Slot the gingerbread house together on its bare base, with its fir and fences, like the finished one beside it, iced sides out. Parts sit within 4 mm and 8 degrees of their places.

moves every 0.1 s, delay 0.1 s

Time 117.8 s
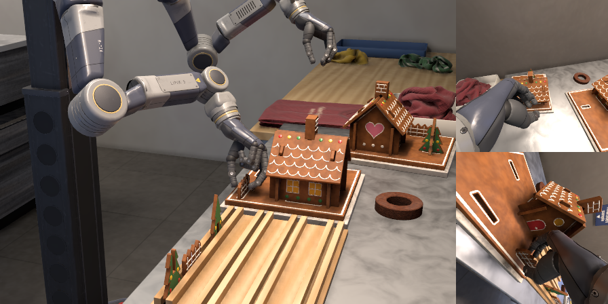C519 R507629561481586453596505472026t515526624i523567625m505567625r490540566l478539560e435580538 L561579659492587451401501517012t515467624i521440625m504439625r488439621l473437609e481584707

R493470489i501501500e498491488
R490466481
R487470470499501499500
R484476459
R483483452499501500500e467482476
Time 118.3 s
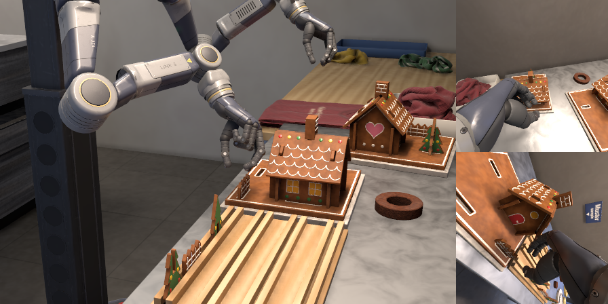C519 R503614552482586453596504471028t515525624i524569625m506568625r490540566l478539560e430575531 L561579659492587451401501517012t515467624i521440625m504439625r488439621l473437609e481584707

R484489450499501500500e464480478
R484493450499501499500e462481483
R484496450499501499500e462481487
R484497449499502499500e464481491
R484497449e467482494
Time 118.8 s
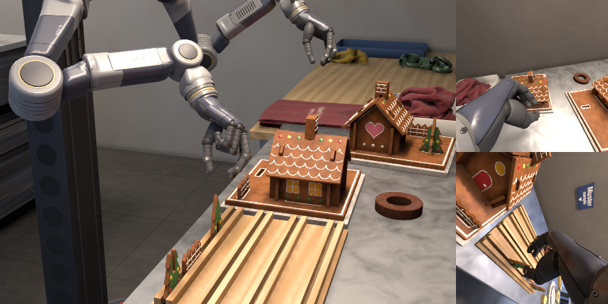C519 R494608525482586451595503469028t515525624i524569625m506568625r490540566l478539560e409565520 L561579658492587451401500517012t515467624i521440625m504439625r488439621l473437609e481584707

R484499450499501499500e470483496
R485502450499501499500e473484498
R485507451499501499500e478486500
R486512454499501499500e483491502
R488520464499501499500e490499504
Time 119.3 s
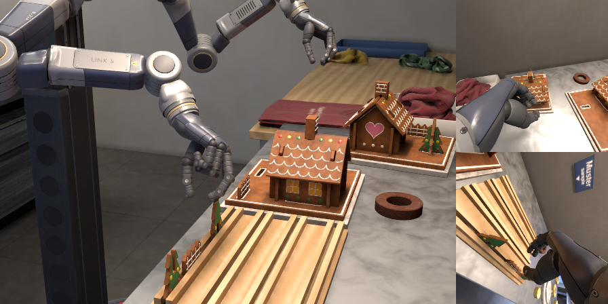C519 R485609496482585451594501467028t515525624i524569625m506568625r490540566l478539560e392556519 L561579658492587451401501517012t515467624i521440625m504439625r488439621l473437609e481584707

R492525476e496506505
R496523489e500509505
R498516497e502508504
R499508501e502505502
R499502501e501502501
